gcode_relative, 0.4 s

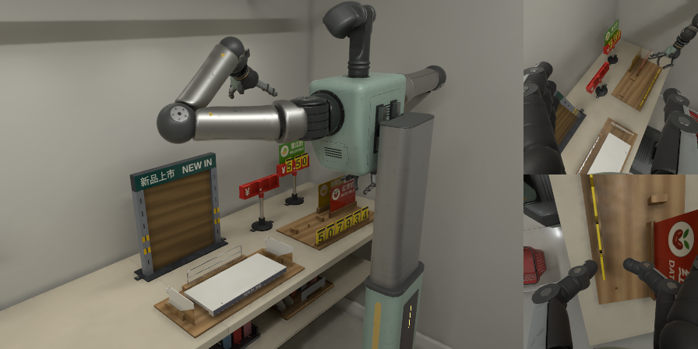R 275 -498 176, 17 32 -93, 98 -15 12, 30, tips 0 -25 145, 23 101 131, 0 23 146, -23 103 129. L 415 71 682, 37 -77 -52, -92 -40 -6, 126, tips 0 76 145, 23 -74 147, 0 -74 147, -23 -74 147. Base. Camera -582 1177 898, 62 -71 -33, -76 -65 -2

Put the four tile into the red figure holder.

T1 G91 G1 X-12.5 Y-10.7 Z-46.5 A-0.1 B-0.3 C-0.4 S30.3
T2 G91 G1 X0.5 Y-0.5 Z-0.1
